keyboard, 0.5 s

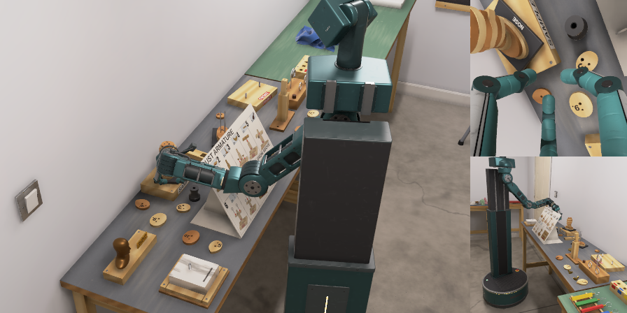R -214 1277 1650, -4 90 44, 10 44 -89, 36, tips 0 -26 153, 23 13 152, -23 13 152. Base. Camera 1409, 0 58 81, 100 0 0

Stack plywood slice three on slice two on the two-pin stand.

> d29 f41 s5 i3 q22 l26 x1
